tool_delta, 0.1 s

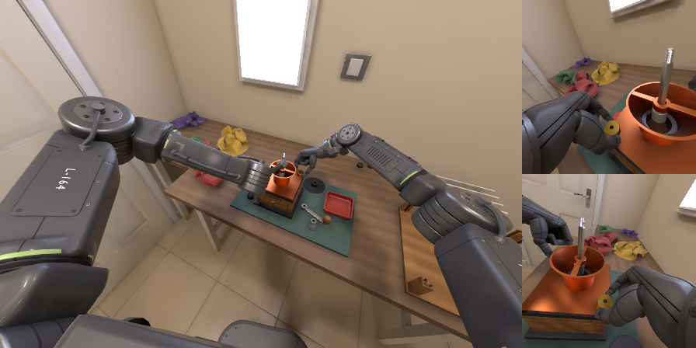R 145 444 459, -32 90 -30, -68 0 73, 13, tips 14 22 105, 13 57 105, 5 37 54, -8 33 49, -18 33 44. L 4 444 409, 36 90 25, 57 0 -82, 11, tips 11 -22 104, 13 -56 105, 6 -36 55, -8 -34 50, -18 -33 45. Base. Camera 574, 0 70 71, 100 0 0

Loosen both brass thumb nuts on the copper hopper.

R500499500481500541502t500499500i500502500m500500500r500500500l500500501 L501499500481499540502t501502500i500499500m500500500r500500500l500500501 B500500500
